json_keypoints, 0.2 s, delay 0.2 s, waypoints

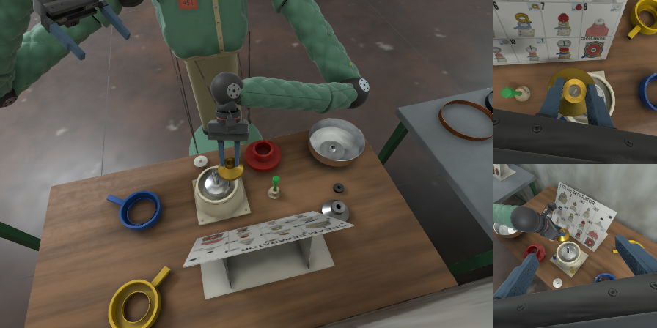R 551 -225 574, 59 54 -60, 75 -64 17, 110. L 697 1 249, 55 -13 -82, -24 -97 -1, 31. Camera 1131 -1 895, -54 6 -84, 18 98 -4
{"right": {"points": [479.3, -289.0, 646.2, 501.8, -183.3, 562.9, 599.4, -266.0, 585.6]}, "left": {"points": [630.1, 16.2, 347.5, 690.7, -24.2, 248.7, 702.7, 25.7, 249.1]}}

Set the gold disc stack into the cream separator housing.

{"right": {"points": [479.0, -289.0, 646.2, 501.6, -183.3, 562.9, 599.2, -266.0, 585.8]}, "left": {"points": [610.9, -38.3, 337.9, 675.3, -62.5, 239.1, 679.6, -43.0, 239.1]}}
